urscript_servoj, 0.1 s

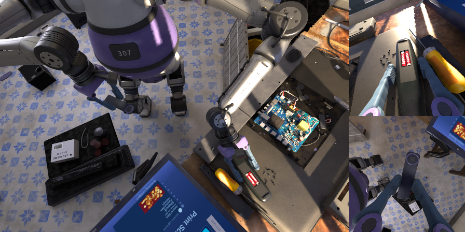R joints 101 19 -89 107 -85 80 -151, 414 12 197, 12 21 -97, 87 -50 0, 27. L joints 79 57 -106 97 16 -66 -76, 620 436 43, 72 45 -53, 53 -85 0, 53. Torso joints 168. Camera 667 251 663, -38 -9 -92, 0 100 -9
servoj([1.7636, 0.3366, -1.5459, 1.8755, -1.4830, 1.3887, -2.6383]) # right
rq_move(186) # right
servoj([1.3827, 0.9913, -1.8445, 1.6897, 0.2813, -1.1468, -1.3306]) # left
rq_move(120) # left
set_torso([0.168])

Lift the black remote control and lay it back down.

servoj([1.7628, 0.3353, -1.5468, 1.8742, -1.4838, 1.3882, -2.6384]) # right
rq_move(191) # right
servoj([1.4409, 0.9802, -1.9282, 1.6854, 0.2950, -1.1323, -1.2904]) # left
rq_move(144) # left
